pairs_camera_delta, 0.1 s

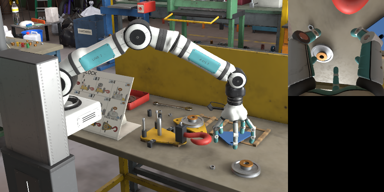R 359 166 1585, 3 93 36, 98 -11 19, 127, tips 0 -72 146, 68 -22 147, 42 58 147, -42 58 146, -68 -22 147. Base. Camera 833, -4 -93 -35

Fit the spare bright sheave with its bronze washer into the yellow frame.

position x=+24 y=+31 z=-48 rotation rx=+0.0 ry=+4.0 rz=+0.9 grip=+1 thumb thumb_x=+0 thumb_y=+0 thumb_z=+0 index index_x=+0 index_y=+0 index_z=+0 middle middle_x=+0 middle_y=+0 middle_z=+0 ring ring_x=+0 ring_y=+0 ring_z=+0 little little_x=-1 little_y=+0 little_z=+0 | base forward=+0 left=+0 turn_left=+0.0
